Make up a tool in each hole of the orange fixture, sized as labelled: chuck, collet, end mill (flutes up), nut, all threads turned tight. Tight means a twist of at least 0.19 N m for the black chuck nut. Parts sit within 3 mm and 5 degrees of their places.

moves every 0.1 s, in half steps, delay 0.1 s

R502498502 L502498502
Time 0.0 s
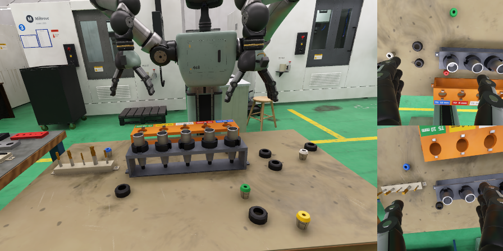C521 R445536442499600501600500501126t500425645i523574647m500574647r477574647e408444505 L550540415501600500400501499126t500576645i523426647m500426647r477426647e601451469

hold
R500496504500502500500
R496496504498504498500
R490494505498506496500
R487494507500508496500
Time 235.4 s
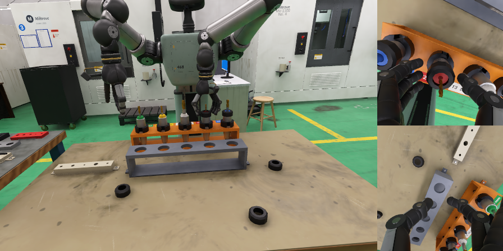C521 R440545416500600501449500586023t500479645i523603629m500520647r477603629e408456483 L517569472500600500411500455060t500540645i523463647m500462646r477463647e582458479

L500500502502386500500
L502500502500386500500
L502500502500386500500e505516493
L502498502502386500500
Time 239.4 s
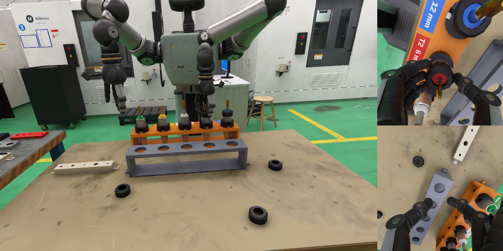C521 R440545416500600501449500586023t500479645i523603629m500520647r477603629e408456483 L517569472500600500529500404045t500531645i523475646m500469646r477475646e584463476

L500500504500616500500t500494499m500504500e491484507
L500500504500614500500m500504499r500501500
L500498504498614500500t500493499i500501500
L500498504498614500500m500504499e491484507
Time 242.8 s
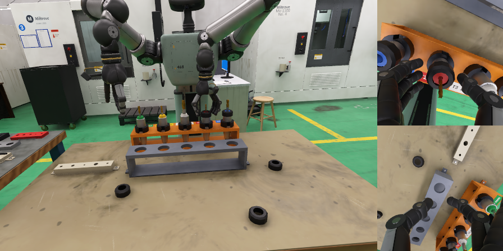C521 R440545416500600501449500586023t500479645i523603629m500520647r477603629e408456483 L517570472500600501410501456060t500539645i523463646m500462647r477463646e580456479

L500498502500384500500e507516491
L502500502500384500500
L502500502500386500500
L500500502502384500500e505516491
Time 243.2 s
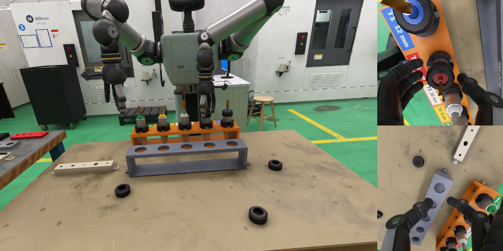C521 R440545416500600501449500586023t500479645i523603629m500520647r477603629e408456483 L517569472500600500476500403060t500539645i523463646m500462647r477463646e582460478

L500498502502386500500
L500498502500386500500
L502500504500384498500e505518491
L502498502500386500500
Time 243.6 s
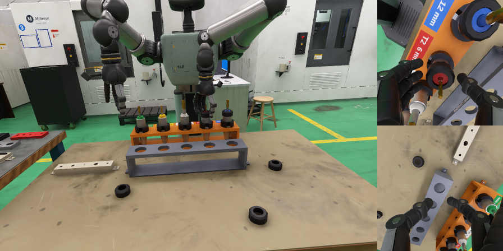C521 R440545416500600501449500586023t500479645i523603629m500520647r477603629e408456483 L517570472500600500559500419060t500539645i523463646m500462647r477463646e584464476

L500498502500386500500e506514495
L500500502502386500500
L502500502502386500500e503514494
L502498502500386500500
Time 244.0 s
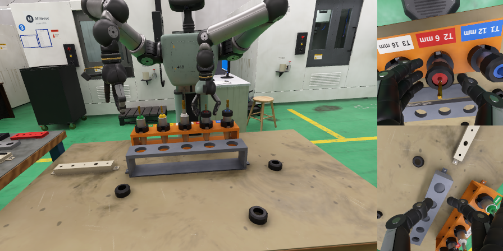C521 R440545416500600501449500586023t500479645i523603629m500520647r477603629e408456483 L517570472500600500600500493060t500539645i523463646m500462647r477463646e585467475

L500498502500386500500
L500500504500386500500e503518494
L502500502500394500500
L502498502500432500500
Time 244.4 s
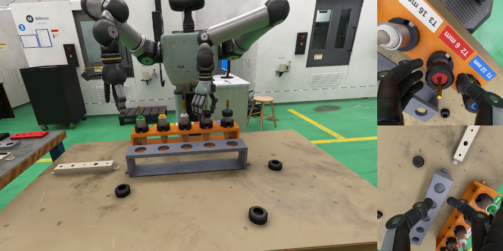C521 R440545416500600501449500586023t500479645i523603629m500520647r477603629e408456483 L517570472500600500571500571060t500539645i523463646m500462647r477463646e586470473

hold
hold
hold
Lt500496500i500503500m500504500r500503500
Lt500495500i500505500m500505500r500505500
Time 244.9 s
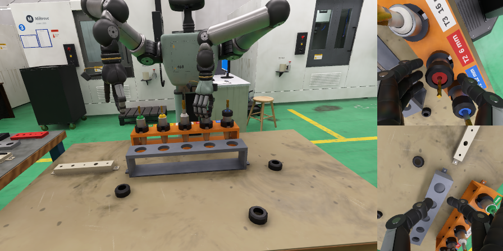C521 R440545416500600501449500586023t500479645i523603629m500520647r477603629e408456483 L517569472500600500555500583059t500539645i523463646m500462647r477463646e587472473

Lt500495500m500505500
Lt500495500i500505500m500505500r500505500
L500500502500502500500t500495500i500504500m500505500r500505500
Lt500499500i500500501m500501500r500501500
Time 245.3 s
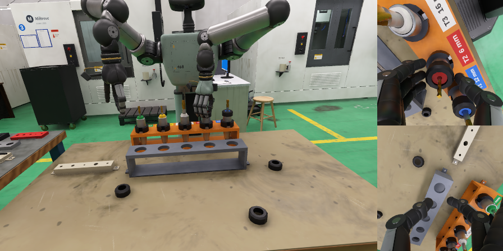C521 R440545416500600501449500586023t500479645i523603629m500520647r477603629e408456483 L517569472500600500555500583050t500534645i523468646m500467647r477468646e587472473

L500498502500506500500t500494499i500502500m500503499r500502500
L500498502500516500500t500487497i500505499m500507499r500505499
L500498502500554500500t500482495i500509498m500510498r500508498e496492502
L500498502498594500500t500485496i500506499r500506499
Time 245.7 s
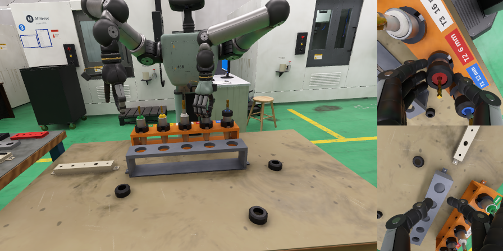C521 R440545416500600501449500586023t500479645i523603629m500520647r477603629e408456483 L517570472500600500564500576045t500531645i523472646m500468647r477473646e586472473

L500498502498612500500i500505499m500512497r500505499e495482507
L498498502500614500500t500490497i500502500m500510498r500501500
L498498502500616500500t500492499i500500501m500509499r500500501
L498498502500616500500t500494499i500498501m500507499r500498501e494484505
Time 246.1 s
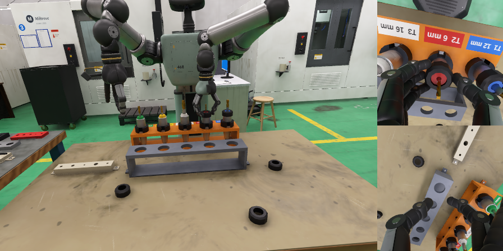C521 R440545416500600501449500586023t500479645i523603629m500520647r477603629e408456483 L517570472500600500600500504044t500530644i523476645m500468647r477476645e586468474

L498498504500616500500t500495499
L498498504500616500500t500497499i500498500m500506499r500498500
L500498504500616500500t500497499i500497500r500498500e493484507
L500498504500616500500r500498500
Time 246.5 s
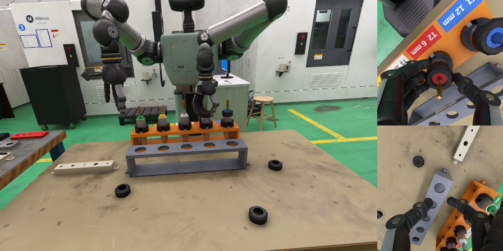C521 R440545416500600501449500586023t500479645i523603629m500520647r477603629e408456483 L517570471500600500567500426045t500531645i523474646m500468647r477474646e585465475

L500498504500614500500t500495499i500499500m500506499
L500498504500616502500t500492499i500502500m500507499r500501500e493484507
L500498504498616502500t500490498m500508499r500502500
L500498504498614500500i500503500r500503500
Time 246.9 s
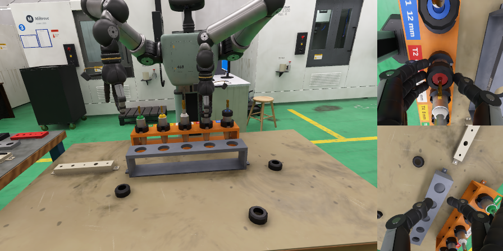C521 R440545416500600501449500586023t500479645i523603629m500520647r477603629e408456483 L517570471500600501487501401045t500532645i523474646m500469647r477474646e583461477

L502498504498616500500i500501500r500501500e489486507
L502498504500616500500t500492499m500507499
L502498504500614500500t500493499i500499500m500506499r500499500
L502498504498616500500t500494499i500498500m500505499e489484507
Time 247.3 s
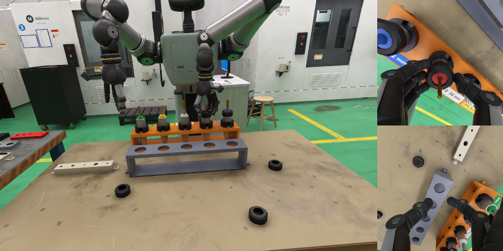C521 R440545416500600501449500586023t500479645i523603629m500520647r477603629e408456483 L517570472500600500422500438045t500531645i523475646m500469647r477475646e581458478

L502498504498614500500t500495499r500498500
L502498504498616500500e489484509
L502498504500616500500
L502498502500616500500m500506499e489484509
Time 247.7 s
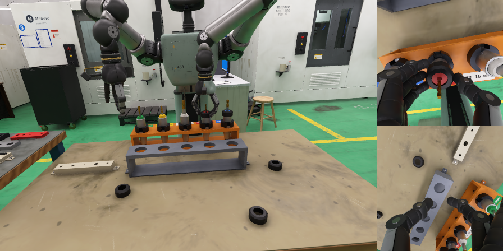C521 R440546416500600501449500586023t500479645i523603629m500520647r477603629e408456483 L517570472501600500405501531045t500531645i523473646m500468647r477474646e578454480

L502498502500614500500t500494499
L502498502498616502500m500507499r500501500
L502498502498616502500i500501500e491484511
L502498502498608500500
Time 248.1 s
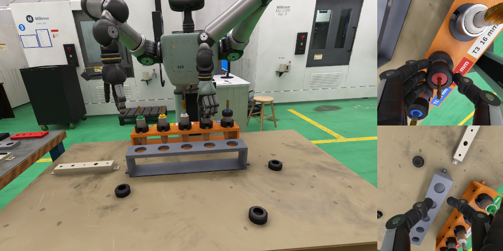C521 R440545416500600501449500586023t500479645i523603629m500520647r477603629e408456483 L517570472500600500462500593045t500531645i523473646m500468647r477474646e576451482

L500498502500566500500
L500498500500524500500
Lt500495499i500499500m500506499r500499500
Lm500505499
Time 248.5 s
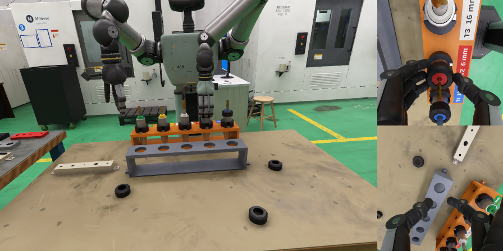C521 R440545416500600501449500586023t500479645i523603629m500520647r477603629e408456483 L517570472500600500502500600045t500531645i523474646m500469647r477474646e575449484

Lt500496499m500504499
Lt500499500i500501500m500501500r500501500
L500498502500498500500t500501500i500501500m500499500r500501500
L500498502500494500500i500499500r500499500
L502498502500482500500m500499500
L502500502500444500500t500501500i500498500m500499500r500498500
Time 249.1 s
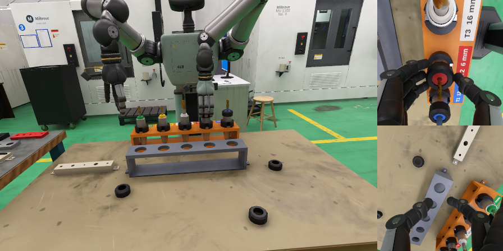C521 R440545416500600501449500586023t500479645i523603629m500520647r477603629e408456483 L517570472500600500500500600048t500533645i523474646m500467647r477474646e575449484

L502500502500408500500t500503500i500496500m500497500r500496500e509514489
L500500502502390500500t500507500i500491500m500494500r500491500
L502498504502386500500t500508499i500491500r500491500
L502498504500388500500t500504499m500497499e511516491
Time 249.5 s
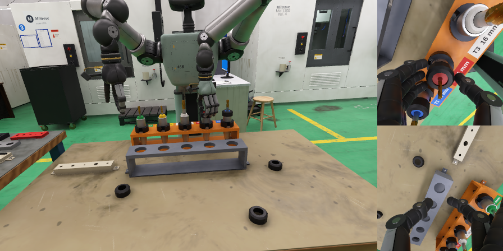C521 R440545416500600501449500586023t500479645i523603629m500520647r477603629e408456483 L517570472500600500443500582053t500536645i523469646m500465647r477469646e576451482

L502500504500388500500m500500499
L500500504500386500500e507516491
L500500502500386500500
L502498502500386500500
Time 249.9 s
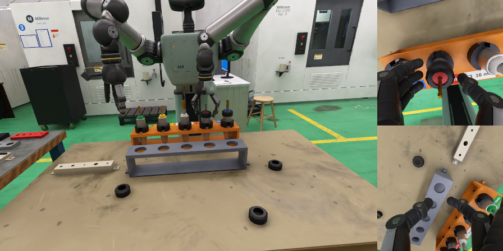C521 R440545416500600501449500586023t500479645i523603629m500520647r477603629e408456483 L517570472500600500401500511059t500540645i523463646m500463646r477463646e579455480

L502498502500386500500e509516491
L502500502502386500500
L500498502500386500500
L500500502500386500500e505514493
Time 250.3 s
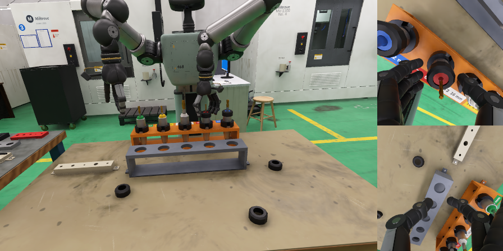C521 R440545416500600501449500586023t500479645i523603629m500520647r477603629e408456483 L517570472500600500427500432059t500540645i523463646m500463646r477463646e581458478

L500500502500388500500
L500498502502388500500
L502498502502386500500
L502498502500386500500e505516493
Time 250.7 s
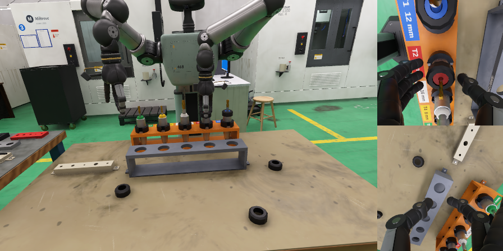C521 R440545416500600501449500586023t500479645i523603629m500520647r477603629e408456483 L517570472500600500504500400059t500540645i523463646m500463646r477463646e583462477

L502500502500388500500
L500498502500386500500e503514494
L500500502502386500500
L500500502502386500500
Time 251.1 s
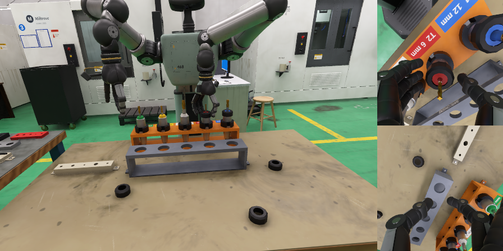C521 R440545416500600501449500586023t500479645i523603629m500520647r477603629e408456483 L517570472500600500578500438059t500540645i523463646m500463646r477463646e585465475

L502500502500394500500e502512496
L502498504500434500500
L500498504
hold
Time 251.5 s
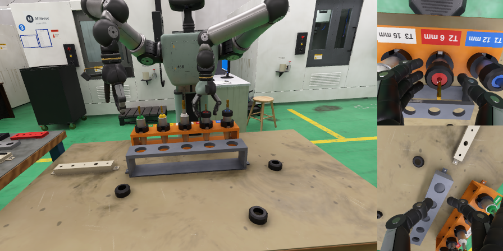C521 R440545416500600501449500586023t500479645i523603629m500520647r477603629e408456483 L517570472500600500600500502059t500540645i523463646m500463646r477463646e586468474

hold
Lt500498500i500501500m500501500r500501500
Lt500495500i500505500m500505500r500505500
L502498502t500491500i500508500m500508500r500508500
Lt500489500i500511500m500511500r500511500
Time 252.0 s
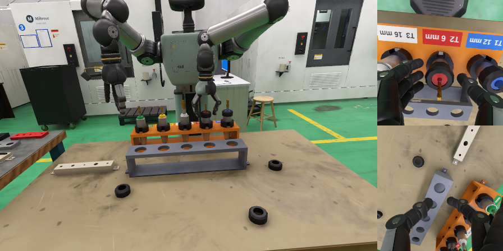C521 R440545416500600501449500586023t500479645i523603629m500520647r477603629e408456483 L517570472500600500600500505057t500538645i523464646m500464646r477464646e586468474

Li500506500m500507500r500506500
L504498502500502500500t500497500i500499500m500502500r500499500
L504498502500506500500t500489497i500502499m500506498r500502499
L504500502500516500500t500480493i500507498m500512497r500507498
